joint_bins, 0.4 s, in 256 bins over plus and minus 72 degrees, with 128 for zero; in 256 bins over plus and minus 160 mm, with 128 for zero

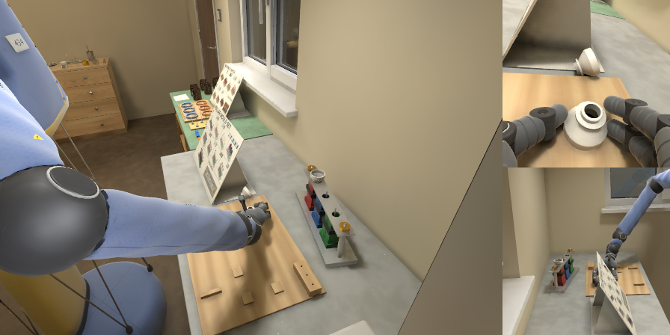R joints 54 61 -102 91 -4 25 127, 699 -270 771, 29 81 -50, 96 -23 17, 42, tips 0 -33 176, 15 29 177, -15 34 178. Torso joints 845. Base. Camera 462 -1011 1471, 27 79 -54, 94 -34 -4

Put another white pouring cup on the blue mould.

138 130 126 132 108 124 134 45 128 128 128 128 127 128 128 127 128 128 128 128 128
